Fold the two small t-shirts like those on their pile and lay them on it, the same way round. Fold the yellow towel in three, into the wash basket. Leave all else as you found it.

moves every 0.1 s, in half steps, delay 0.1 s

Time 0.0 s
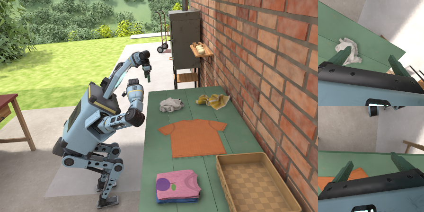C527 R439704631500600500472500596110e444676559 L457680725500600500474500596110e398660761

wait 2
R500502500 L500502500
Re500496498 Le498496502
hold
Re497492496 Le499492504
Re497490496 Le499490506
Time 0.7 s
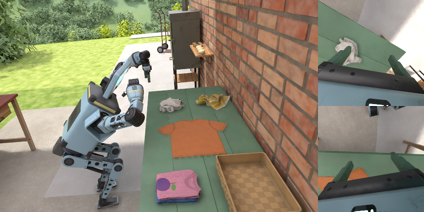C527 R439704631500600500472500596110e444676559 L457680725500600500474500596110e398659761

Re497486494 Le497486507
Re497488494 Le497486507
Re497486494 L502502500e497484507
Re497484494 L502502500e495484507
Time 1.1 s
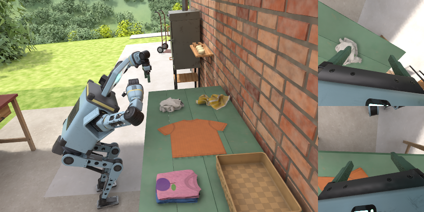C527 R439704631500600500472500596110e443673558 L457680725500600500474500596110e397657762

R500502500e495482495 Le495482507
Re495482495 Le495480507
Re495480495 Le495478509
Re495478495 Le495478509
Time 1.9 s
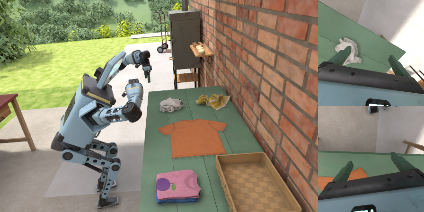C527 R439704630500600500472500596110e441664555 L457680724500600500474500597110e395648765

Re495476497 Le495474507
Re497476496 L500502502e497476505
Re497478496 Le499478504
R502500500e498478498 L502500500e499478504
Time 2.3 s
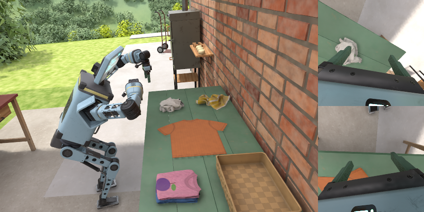C527 R439704631500600500472500596110e441659554 L457680725500600500474500596110e394642767

Re498478498 Le499476504
R500502500e498476498 L500500500e497476505
Re498476498 Le499478504
Re498476498 Le499478504
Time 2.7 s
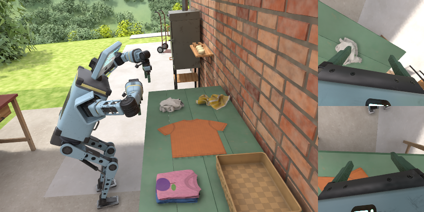C527 R439704631499600500472500596110e440654554 L457680724500600500474500597110e394637768

Re498476498 Le498474502
Re498476500 Le498476502
Re498476500 Le498476502
Re498476500 Le500476500
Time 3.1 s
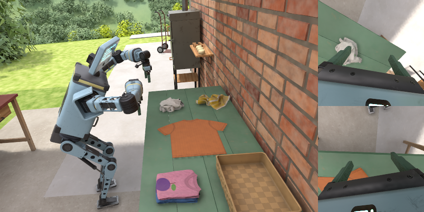C527 R439704631499600500472500596110e440649554 L457680725500600500474500597110e394632769

Re498476500 Le500478500
Re498476500 Le500478500
Re496474503 Le500474498
R500500498e496474503 Le500474498
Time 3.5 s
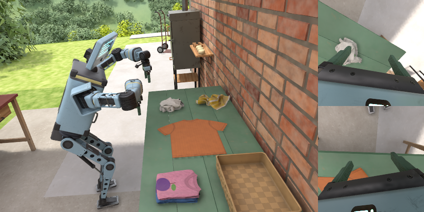C527 R439704631499600500472500596110e439644554 L457680725500600499474500597110e393627769

Re496474503 L502500500e500474498
Re495472505 Le499472494
Re495470507 Le497472494
Re495474505 Le497476494
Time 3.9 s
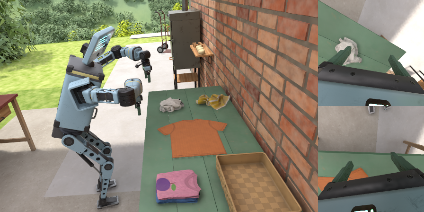C527 R439704630499600500472500596110e438638554 L457680724500600499474500597110e393621768

Re495478505 Le497480494
R500498500e495482505 L500498500e497482494
Re495484505 Le497486494
R500498500 L500496500
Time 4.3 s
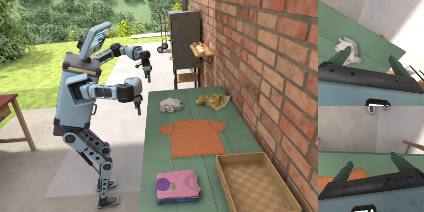C527 R439704631499600500473500596110e437633555 L457680725500600499474500597110e392617767

Re496486503 Le497488494
hold
R502492500500500498500e496486503 Le497486496
Re498496502
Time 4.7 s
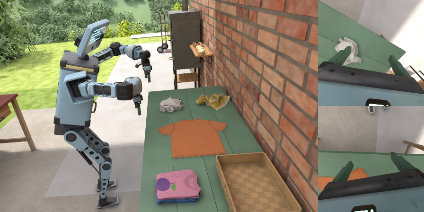C527 R440703631500600500472500596110e436630556 L457679724500600499474501597110e392614766

hold
R500500500
hold
hold
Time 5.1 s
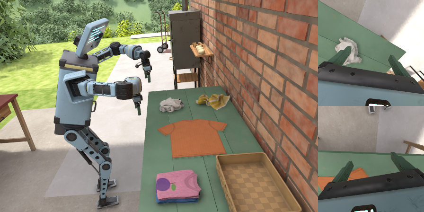C527 R439704630499600499472500596110e436630556 L457680724500600499474501597110e392614765

hold
E499500
E486505
E462515
E438525
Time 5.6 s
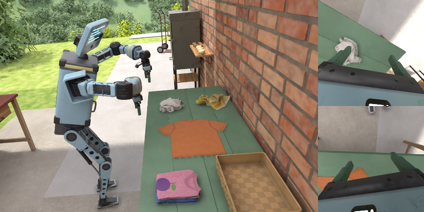C527 R439704630500600500472500596110e436630556 L457680725500600499474501597110e392614765

E431528
E446522
hold
hold
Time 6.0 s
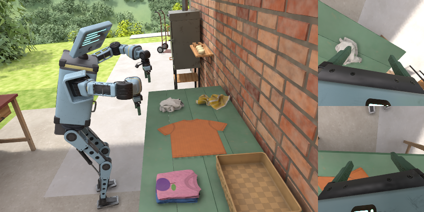C527 R439704630500600500472500596110e436630556 L457680724500600499474501597110e392614765

hold
hold
hold
hold
R503498492 L491500505499506498500
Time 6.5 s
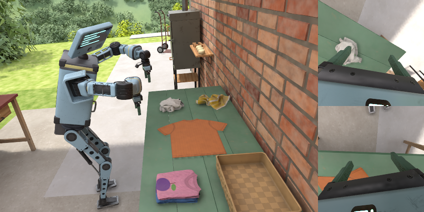C527 R439704630500600500472500596110e436630556 L457680725500600499474501597110e392614765

R502496483 L479504511498514496500
R504494473 L465506516497520495500
R507494465 L456508519496526493500
R506494461 L454508520498530492500
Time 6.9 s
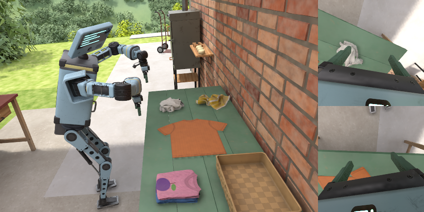C527 R440703626500600500472500596110e434630553 L452681727503600498485503599110e388614770

R506494459 L454508520496530493500
R506494459 L454508520496530493500
R506494461 L452510521496530493500
R506492461 L454508520496530493500
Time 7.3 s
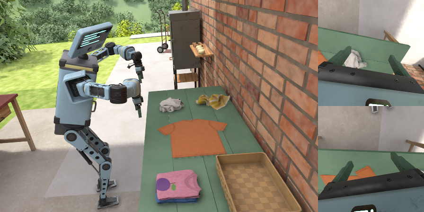C527 R442702617500600500472500596110e429629544 L442683731508599494508505600110e378616780

R506492461 L455508521496528493500
R506494461 L454510520496528493500e447508532
R506494461 L452510521496530493500
R506494461 L453508522496530493500
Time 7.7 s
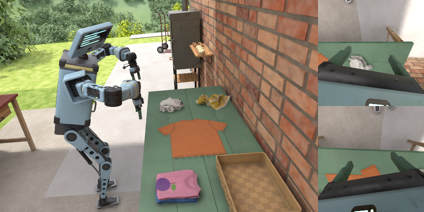C527 R443700609500600500472500596110e423630537 L431685736512599489530507595110e366619788

R508492460 L452510521496530493500
R508492460 L454510520496530493500
R506494461 L454508520497530495500
R506494461 L454508520497528495500
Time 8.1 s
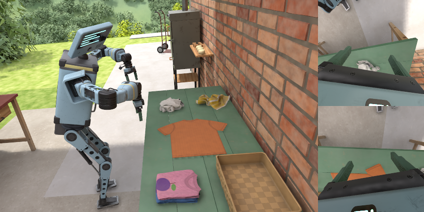C527 R445699600500600500472500596110e416630531 L421686740515597483551507586110e353622794

R506494461 L452510521496528493500
R506494461 L452510521496530493500
R506494461 L455508521496530493500
R506494461 L455508521496530493500
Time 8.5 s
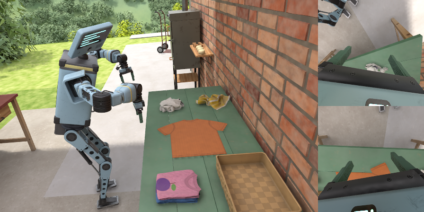C527 R446697592500600500472500596110e410631526 L411688745516596477569506572110e339627798

R506494461 L454510520496530493500
R506494461 L454510520496530493500
R506494461 L454508520496530493500
R506494461 L452508521496528493500
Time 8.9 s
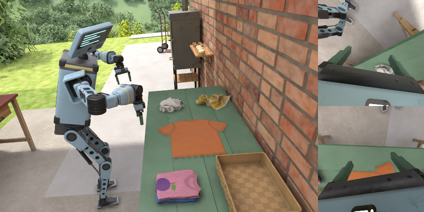C527 R448696583500600500472500596110e403631522 L401690749515594471584503554110e325630799

R507494462 L454510520496528493500
R507494469 L463508515497524495500
R504496478 L474506511498518496500
R501498488 L488502506
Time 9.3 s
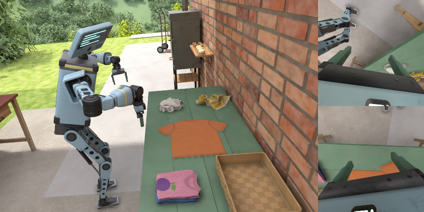C527 R449695576500600500472500596110e398632519 L392692753514593466593500538110e312633797

hold
hold
hold
B500499500
B501496498
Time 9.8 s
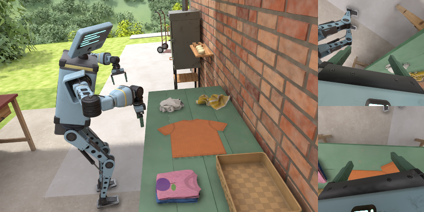C527 R449695575500600500472500596110e397632518 L391692753514593465593500536110e311633797

R502500499 L500500500 B502492496
B503488494
B504484493
B506481491
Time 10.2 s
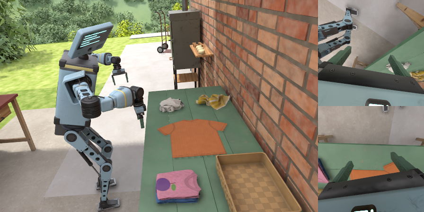C527 R450694571500600500473500596110e397632515 L394692750513593465594500535110e314633795

B507477489
B507474487
B507471486
B508469485
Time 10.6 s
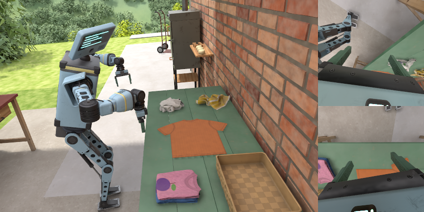C527 R452694559500600500477500597110e398632504 L402692740512593465595500532110e323633787

B509466484
B509464484
B510463483
B510462482
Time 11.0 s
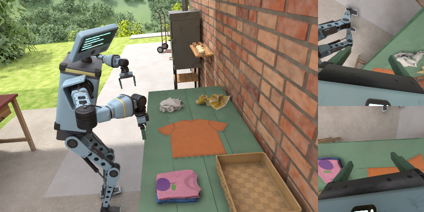C527 R456695538500600500482500598110e398632489 L415692721510593464596500527110e337633774

B510462481
B510461481
B510462482
B510462483
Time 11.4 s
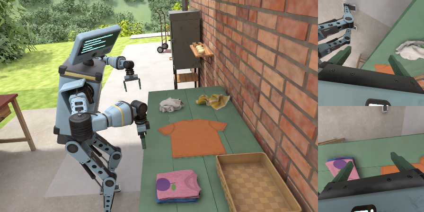C527 R458695516500600500487500599110e398632470 L427692701508593464598500521110e353633759

B509464483
B509465483
B508468484
B508470486
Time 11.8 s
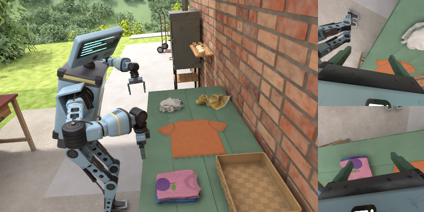C527 R458695496500600500492500600110e396632453 L438692682506593463599500516110e366633743

B507473487
B507476489
B506479490
B505483492
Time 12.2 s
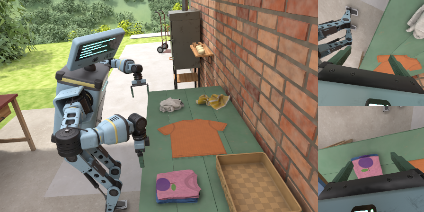C527 R458695481500600500496500600110e395632440 L445692668505593463599500512110e376633731

B503487494
B502491496
B501495497
hold
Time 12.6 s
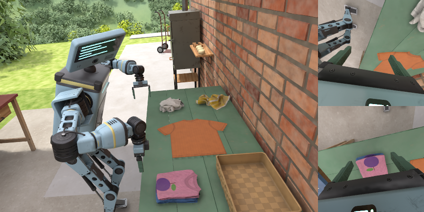C527 R458695474500600500498500600110e394632433 L448692661504593463599500511110e381633725

hold
hold
hold
hold
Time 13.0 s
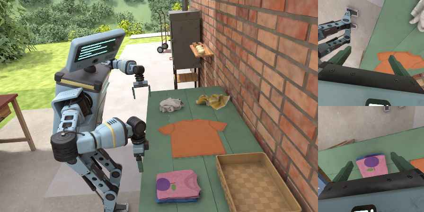C527 R458695474500600500498500600110e393632433 L448692662504593463599500510110e381633724

E505499
E525494
E557488
E591481
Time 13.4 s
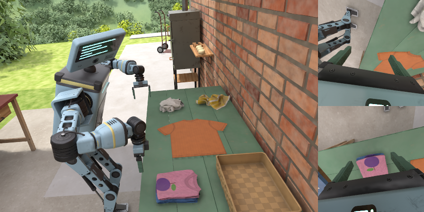C527 R458695474500600500498500600110e393632433 L448692661504593463599500510110e381633724

E615477
E622476
E611478
E583483
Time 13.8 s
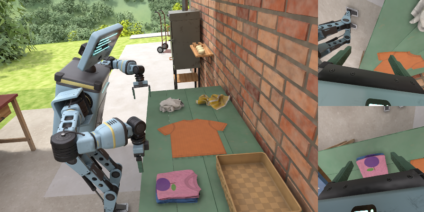C527 R458695474500600500498500600110e393632433 L448692661504593463599500510110e381633724

hold
hold
hold
hold
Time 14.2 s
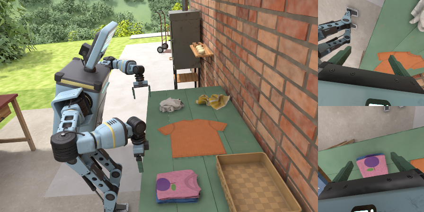C527 R458695474500600500498500600110e393632433 L448692661504593463599500510110e381633724

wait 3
R500498500 L500498500
hold
R500498500e498514498 L500498500e498514500
R500498500e498524498 Le498526500
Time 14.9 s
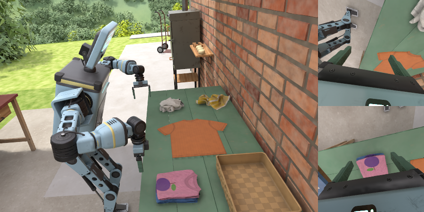C527 R458694474500600500498500600110e393632433 L448692661504593463599500510110e381633724

Re498532498 L500498500e498534500
Re500532498 Le498534500
Re500538498 Le500538500
Re502540498 Le500542500
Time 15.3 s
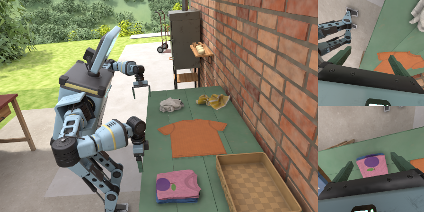C527 R458694474500600500498500600110e393638432 L448692661504593463599500510110e381640725

Re502540498 Le502542500
Re504538500 Le504540500
Re506538500 L498500500e504538500
R500500502e506538500 Le506538500
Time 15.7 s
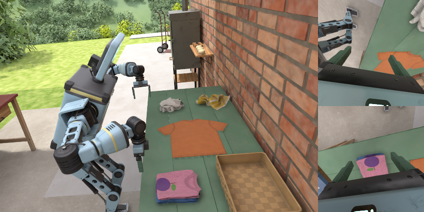C527 R458694474500600500498500600110e394647432 L448692661504593463599499510110e381649725

Re506536500 L500502500e506536500
Re506530500 Le508530500
R500502500e506522500 L500502500e506522500
Re504516500 Le504516500
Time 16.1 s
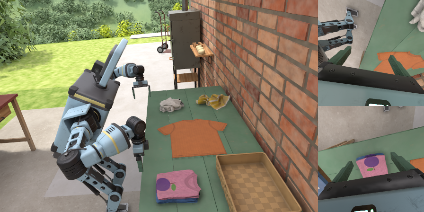C527 R458694474500600500498500600110e395654432 L448692662504593463599499510110e383656725

hold
hold
hold
hold
hold
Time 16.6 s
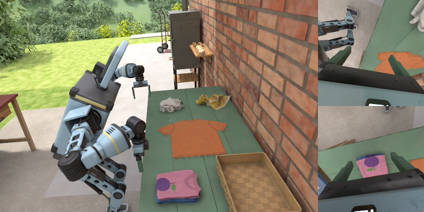C527 R458694474500600500498500600110e395656432 L448692662504593463599500510110e383658725

hold
B504500500
B515499500
R504502500 B530497501
B544495501
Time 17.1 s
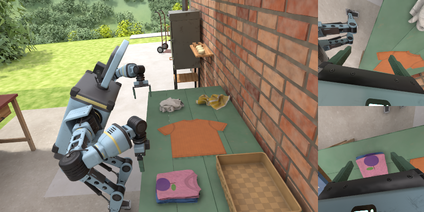C527 R461694474500600500498500600110e398656432 L451692661505593463599499510110e386658724

B553494501
B556494500
B553494501
B545495501
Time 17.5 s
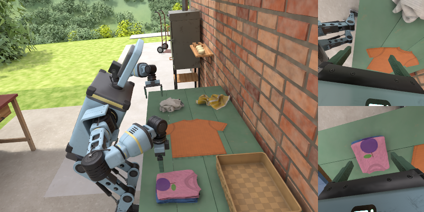C527 R482695472500600500498500600110e420656430 L471692659504593463599500511110e406658723

B532496501
B516498500
hold
hold
